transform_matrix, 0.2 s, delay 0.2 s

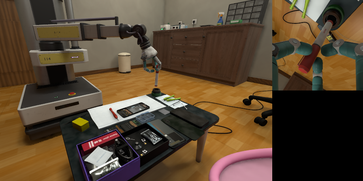R 585 481 428, 22 36 -91, -98 5 -21, 18, tips 0 -18 132, 13 7 131, -16 9 133. Camera 1163 -73 599, -77 54 -35, 58 82 0
matrix: 0.033 -0.975 0.218 0.585 -0.933 0.049 0.357 0.481 -0.359 -0.215 -0.908 0.428; gripper: 0.018; thumb: 0.000 -0.018 0.132; index: 0.013 0.007 0.131; middle: -0.016 0.009 0.133

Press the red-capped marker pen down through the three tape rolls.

matrix: 0.032 -0.973 0.229 0.584 -0.924 0.058 0.377 0.484 -0.380 -0.224 -0.897 0.431; gripper: 0.014; thumb: 0.000 -0.015 0.131; index: 0.013 0.008 0.132; middle: -0.013 0.006 0.132
